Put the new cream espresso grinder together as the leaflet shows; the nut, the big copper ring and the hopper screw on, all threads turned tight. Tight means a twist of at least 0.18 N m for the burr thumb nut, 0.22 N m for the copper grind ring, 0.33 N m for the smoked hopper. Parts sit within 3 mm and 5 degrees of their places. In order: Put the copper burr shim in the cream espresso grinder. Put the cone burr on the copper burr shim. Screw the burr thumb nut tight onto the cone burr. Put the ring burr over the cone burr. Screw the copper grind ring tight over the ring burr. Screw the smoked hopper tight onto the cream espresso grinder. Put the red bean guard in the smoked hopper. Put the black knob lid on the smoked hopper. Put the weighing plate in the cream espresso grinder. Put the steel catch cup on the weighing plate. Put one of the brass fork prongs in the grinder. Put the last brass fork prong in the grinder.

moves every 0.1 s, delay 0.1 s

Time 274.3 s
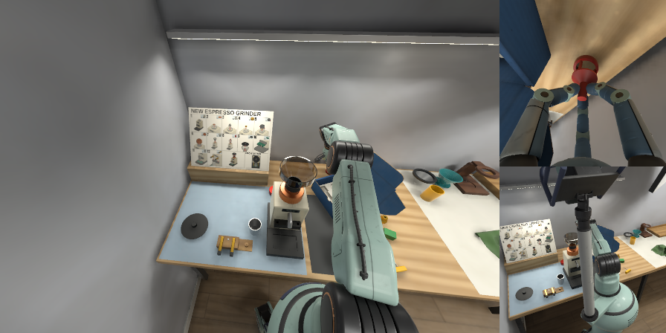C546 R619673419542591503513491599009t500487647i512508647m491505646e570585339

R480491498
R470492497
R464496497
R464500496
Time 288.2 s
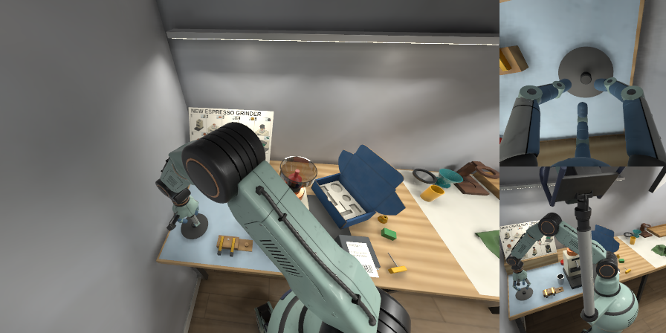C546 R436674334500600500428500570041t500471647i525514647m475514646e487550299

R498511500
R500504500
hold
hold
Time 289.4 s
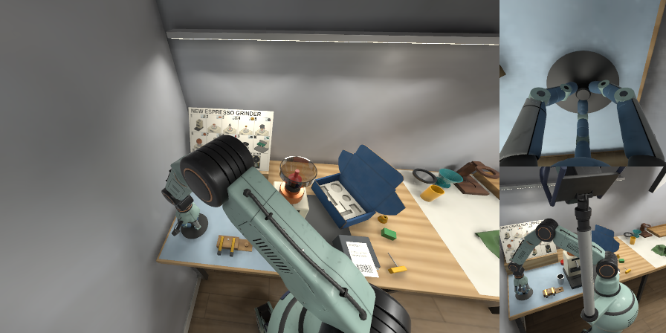C546 R435684335499600500427500569021t500483647i516509647m482511647e484557302

Rt500502499i497498499m502499499
Rt500508496i490494495m508495496
Rt500513494i484491491m513492492
hold
Ri486492492m513492493
Rt500511495
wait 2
R500492500
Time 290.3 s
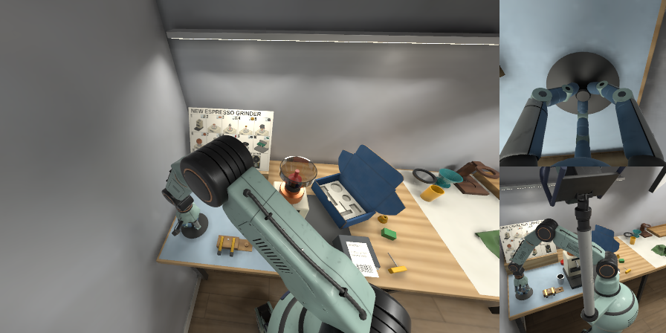C546 R435684335499600500427500569018t500484647i514508647m483510646e484557302

R501482500
R503468500
R505457500
R510450501500501500500i486491492m514492493
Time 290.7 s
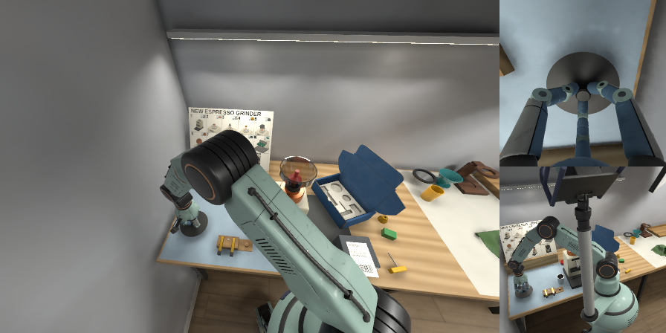C546 R436674335499600500427499569018t500484647i514508647m483510646e489548299

R514448501t500513493i484490490m516491491
R518447502500501499500t500515492i482489489m517490490
R522449502500501499500i481489488m518489489
R526451502
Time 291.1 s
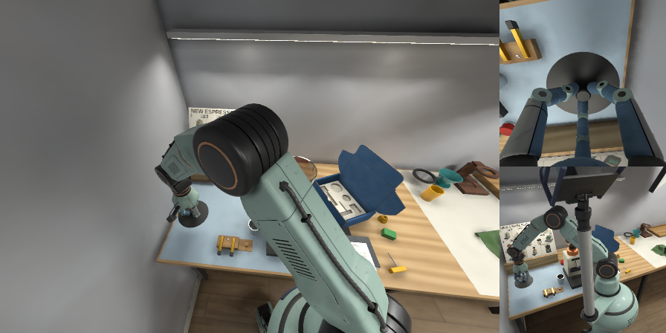C546 R443652336499600500428499570018t500485646i514508646m484510646e500534293

R528452503500501500500
R532454504
R534456503499501499500
R536458504499502499500
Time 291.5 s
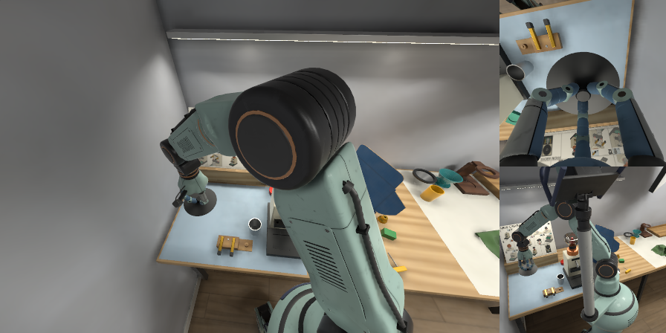C546 R456631337498600501429498571018t500485646i514508646m484510646e514523286

R538460504
R540462504500501499500
R542463504
R543465505500501499500
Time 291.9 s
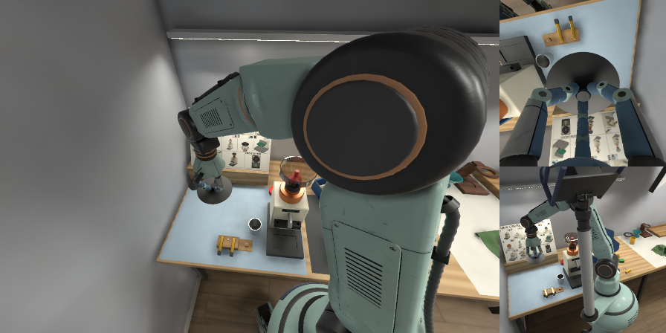C546 R472614338499600500431499572018t500485646i514508646m484510646e528515278

R544467505
R546469505500501499500
R548471505
R549473505500501499500
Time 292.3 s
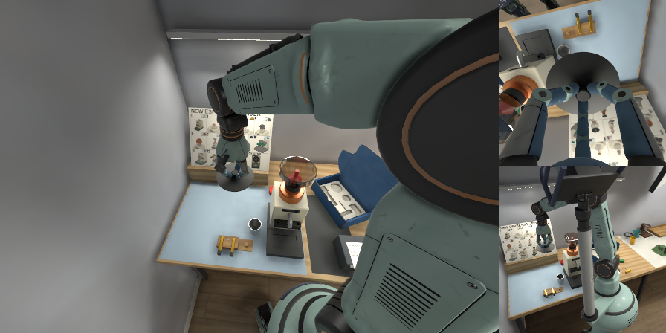C546 R492599340499600500432499573018t500485646i514508646m484510646e538511268

R549476506500501499500
R551478506500502499500
R552481506
R554486506
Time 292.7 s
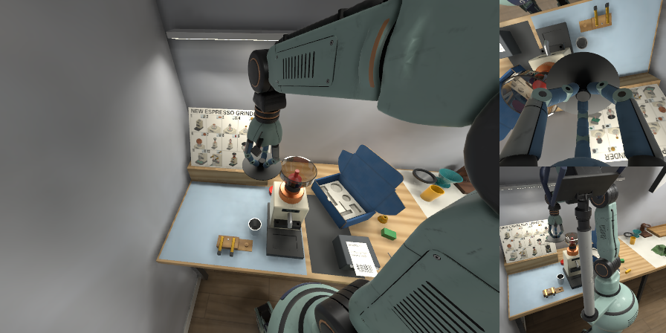C546 R514589342499600500433499574018t500485646i514508646m484510646e544509261

R553492506500501499500
R546503506
R537512505
R523515503
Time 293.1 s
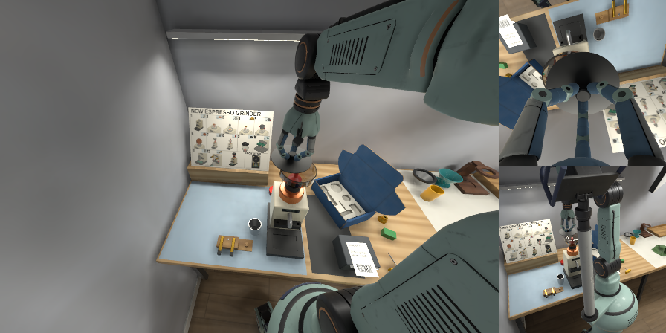C546 R535588344498600500434499575018t500485646i514508646m484510646e544509259

R509513502
R502508501
hold
hold
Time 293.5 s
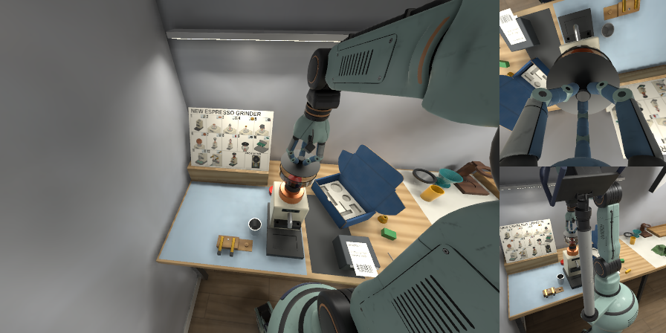C546 R539592345499600500434499575018t500485646i514508646m484510646e544509260

hold
R500501499
R499502498
R498503497
R498504496499500500500
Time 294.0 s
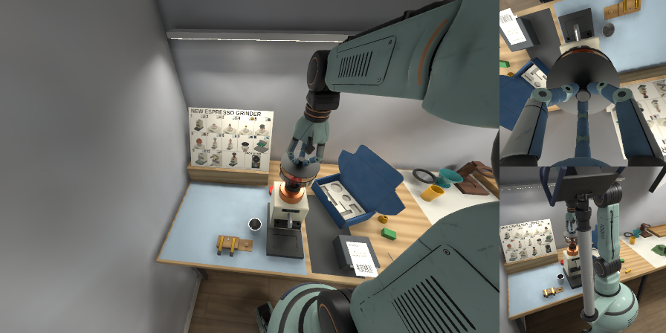C546 R539593344499600500434499575018t500485646i514508646m484510646e544509259

R499504497
R500504499
R500504500
R500505500
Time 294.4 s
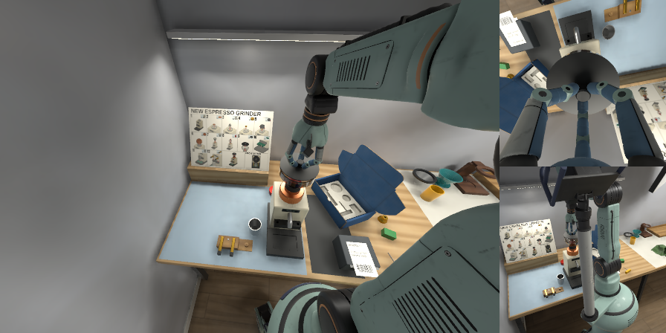C546 R539595343499600499434500575018t500485646i514508646m484510646e544509260

R500505500
R500505500
R500504500
R500504500
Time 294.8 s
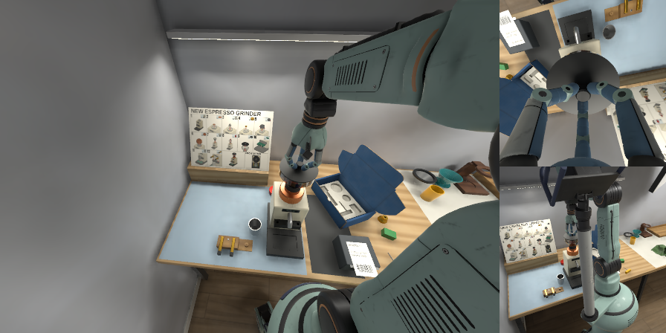C546 R539597343499600499434500575018t500485646i514508646m484510646e544509260

R500504500
R500500500
hold
hold
R500500500
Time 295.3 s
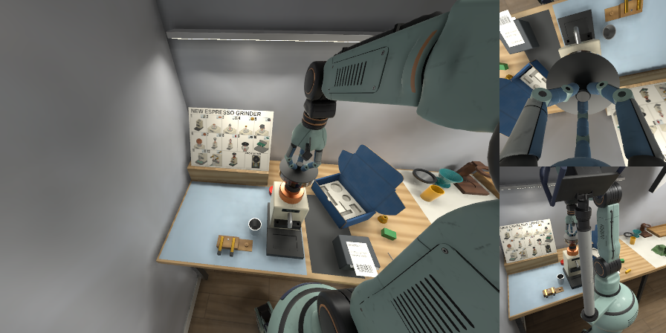C546 R539597343499600499434500575020t500484647i515509647m483510646e544509260

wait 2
Rt500510496i488493494m512492494
Rt500502499i497498499m503498499
Rt500498500i501501500m499501500
Rt500497500i503502500m497502500
Rt500493500i506503500m495503500
Rt500492500i506504500m494503500
Rt500495500i504502500m498501500
Ri502501500
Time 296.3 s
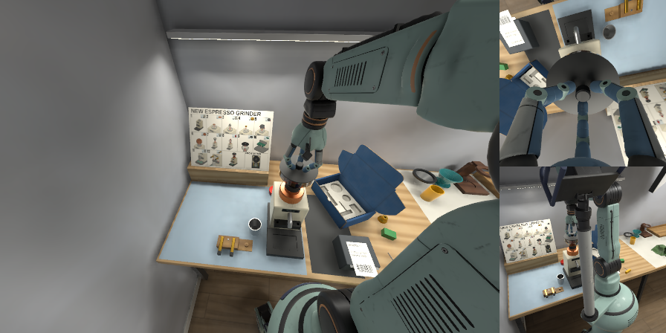C546 R539597343499600499434500575033t500476647i521512647m477513646e544509260

R500499500
R500498500
R500496500
R500493500
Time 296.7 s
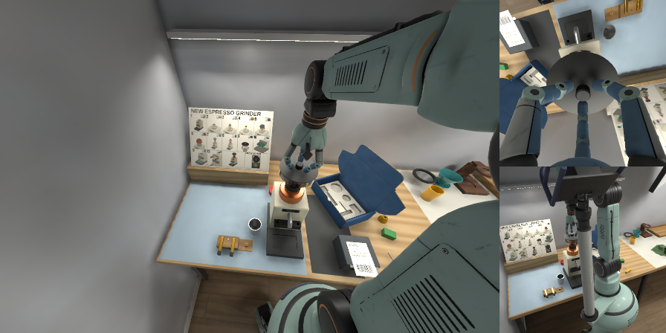C546 R539596343499600499434500575034t500475647i522512647m478513646e544509260

R500491500
R500490500
R500491499
R500493500
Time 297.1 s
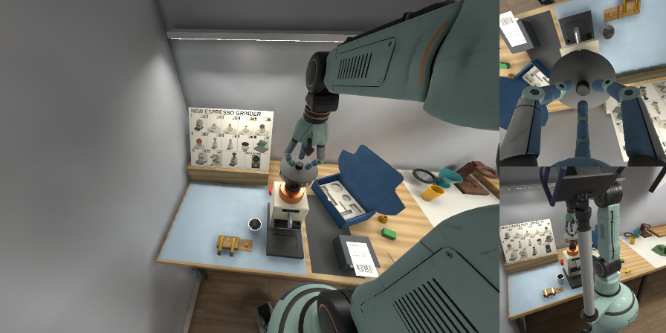C546 R539592343499600499434500575034t500475647i522512647m478513646e544509259

R500495500
hold
R500499500
hold
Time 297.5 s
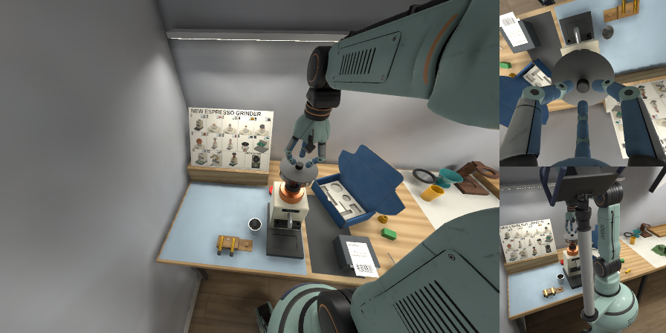C546 R539591343499600499434500575034t500475647i522512647m478513646e544509259

hold
R500498500
R500495500
R500494500
R500495500
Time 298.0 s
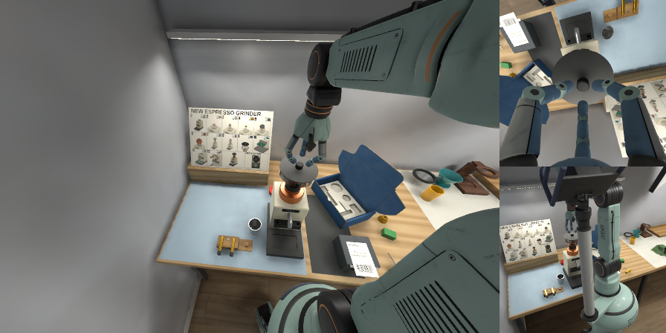C546 R539589343499600499434500575034t500475647i522512647m478513646e544509258

R500497500
hold
hold
hold
B494496494
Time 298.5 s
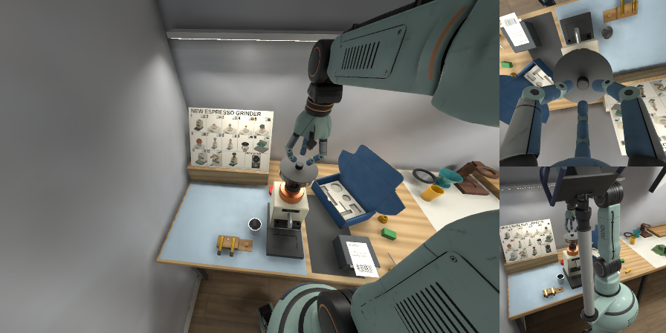C546 R539588343499600499434500575034t500475647i522512647m478513646e544509258

B484490484
B472483473
B462478464
B455473457
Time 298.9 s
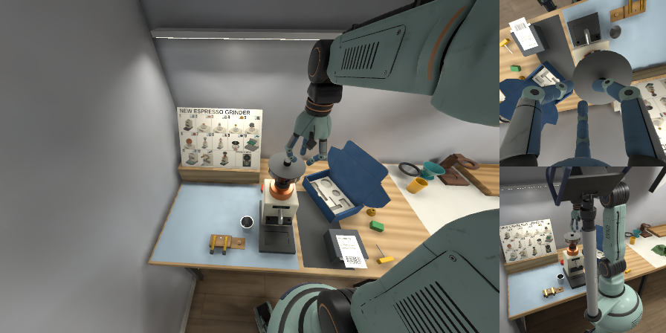C546 R539588343499600499434500575034t500475647i522512647m478513646e544509258

B450471452
B447469450
B448470450
B451471452
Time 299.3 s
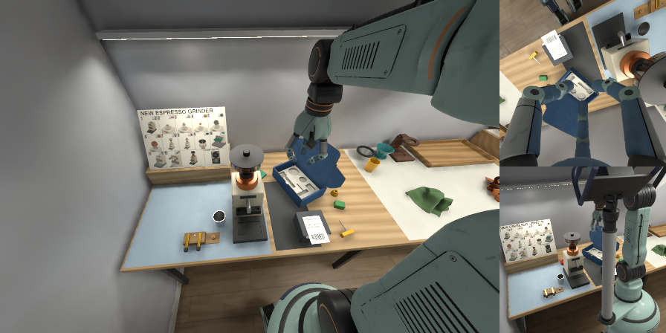C546 R538588343499600499434500575034t500475647i522512647m478513646e544509258

B456475457
B464479466
B474485475
B485491485
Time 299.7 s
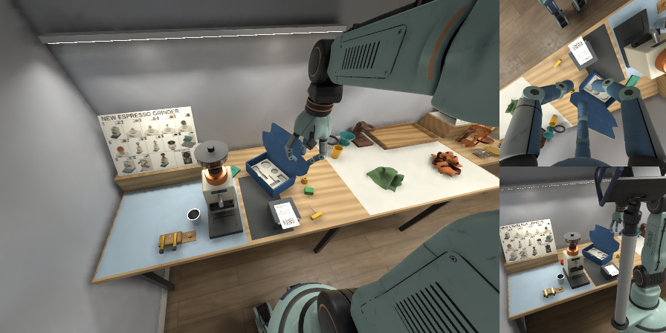C546 R538588343499600499434500575034t500475647i522512647m478513646e544509259

hold
hold
hold
hold
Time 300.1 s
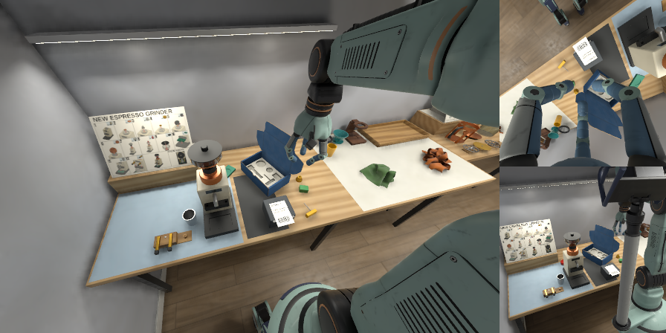C546 R539588343499600499434500575034t500475647i522512647m478513646e545509258

hold
hold
hold
Rt500506500i505503500m494503500
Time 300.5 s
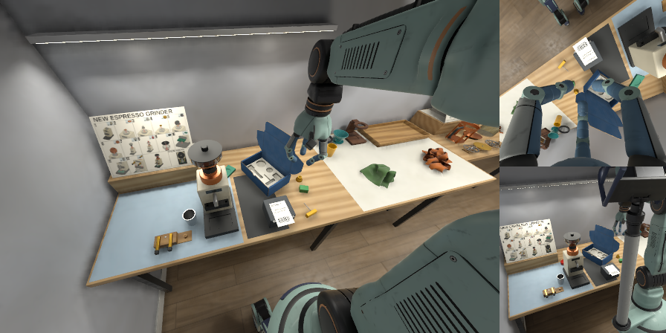C546 R539588343499600499434500575034t500475647i522512647m478513646e544509258

Rt500507500i507504501m492505502
Rt500515494i510506502m490505502
Rt500516492i510506502m490506502
Rt500516491i510506502m490506502
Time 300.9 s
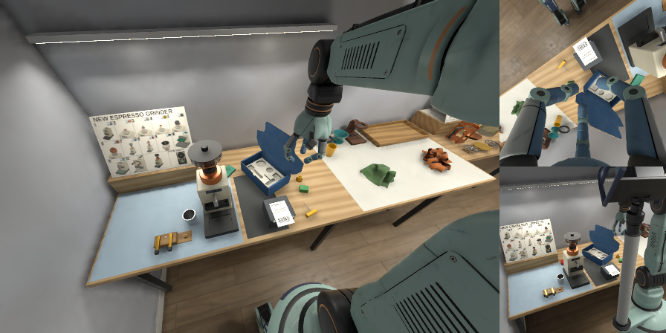C546 R539588343499600499434500575039t500491642i531518648m468518648e544509258

Rt500515489i510506501m490506501
Rt500514489i510506501m490506501
Rt500512489i510506500m490506500
Rt500510491i510506500m490506500
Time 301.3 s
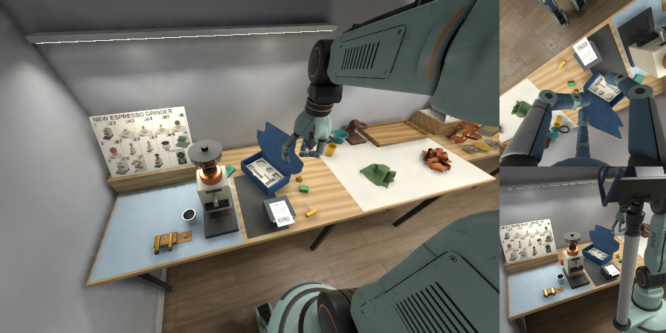C546 R539588343499600499434500575058t500510628i544525650m456526650e544509258

Rt500510486i510506499m490506499
Rt500509491i510506499m490506499
Rt500509490i510506498m490506498
R499501501t500507491i510506498m490506498
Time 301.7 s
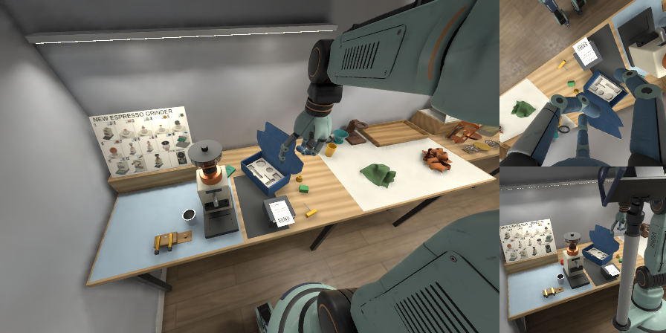C546 R539588343499600499434500575085t500522615i556532649m443533649e544509258

R495503506t500505493i509505498m492505498
R491506513500499501500t500503495m494503498
R484514525501498501500t500501496i504502499m496502499
R479522536502498502500t500501497
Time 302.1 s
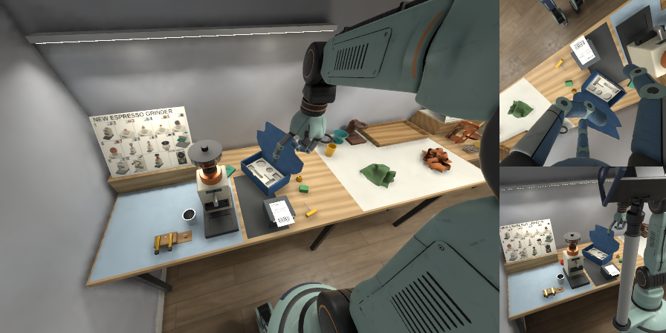C546 R535591349499600500433499574101t500527607i564537647m435538647e544510265

R477530543502497503500t500501497
R477534546502497503500t500500497
R476536546503496503500t500500497
R475537544503496503500t500500497
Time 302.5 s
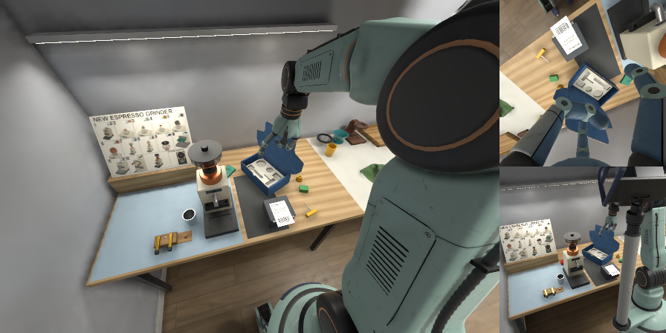C546 R524606368495600502429495571103t500527603i565538647m434538646e540516285

R474539542503496503500t500500497
R472541542504496503500t500499499
R471541540504497503500t500499499
R469541537503497503500t500499499
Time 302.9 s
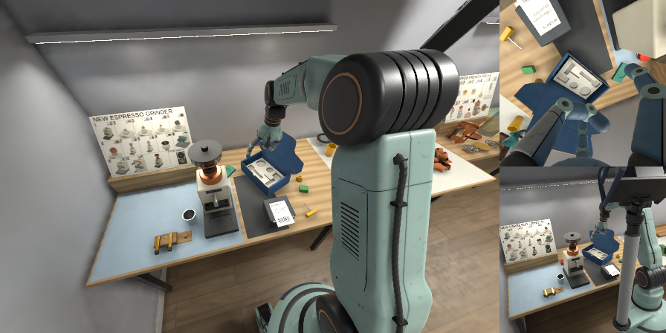C546 R512623386491599505426490566103t500526600i565538647m434538646e534527304

R468542534504496504500t500500498
R467542532504496504500t500500498
R465542530504496503500t500500497
R464544528504496503500
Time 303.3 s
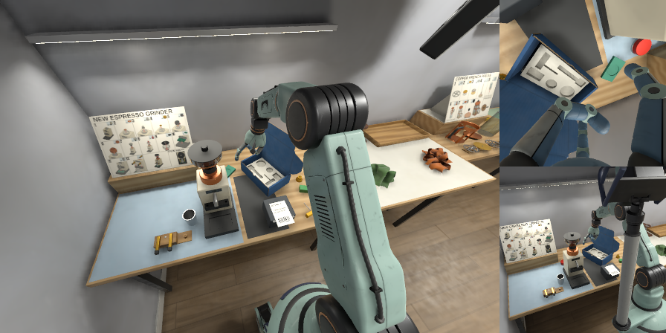C546 R498641401486599508423484561103t500526597i565538647m434538646e527543319

R463545525503496503500t500500499
R462546522503496503500
R462547519504497503500t500500501
R464547516504497503500
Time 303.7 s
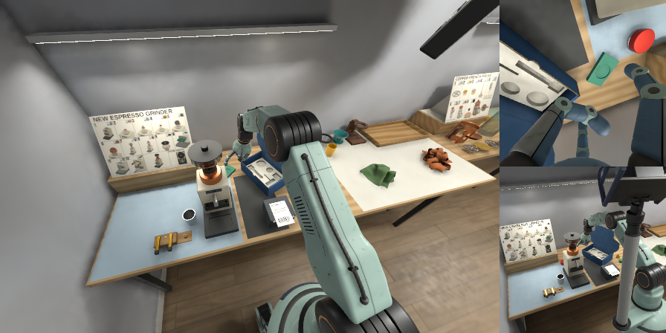C546 R482661410482598511420479557103t500526597i565538647m434538646e519562329

R471545512503497503500t500501502
R479540508503498502500t500501500
R488529505502499502500t500499498
R495518502502499501500t500499499
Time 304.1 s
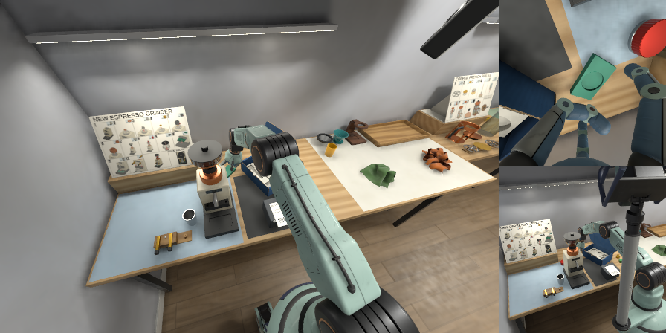C546 R472678414479597513419475553103t500527597i565538647m434538646e514578333

R499509500t500499499
Rt500499499
hold
hold
R500503499500501501500
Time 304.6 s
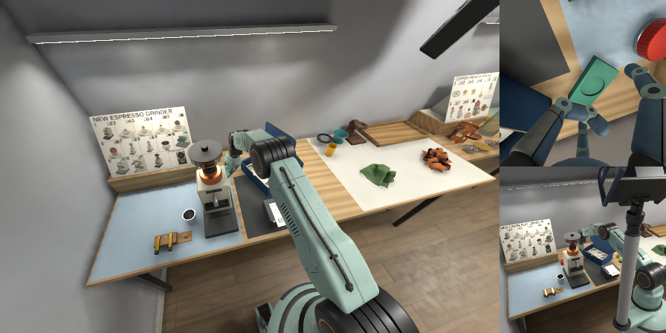C546 R472680414479597514419474552102t500525595i565538647m434538646e513579334

R500507497500502501500t500501501
R500513497500502500500
R499517498499502500500t500501501
R499515500t500501501
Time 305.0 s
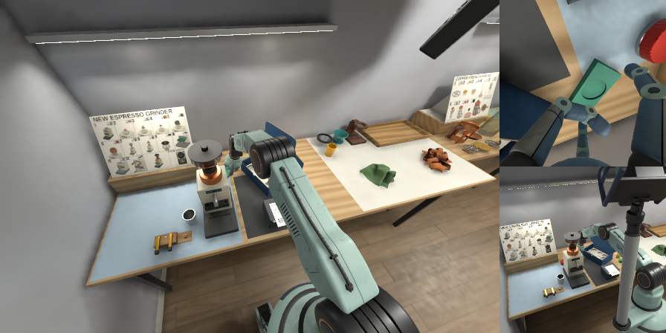C546 R472684413478597514420474555103t500526596i565538647m434538646e513581334

R500509500t500501502
Rt500500501
Rt500499499
R500500500t500499499
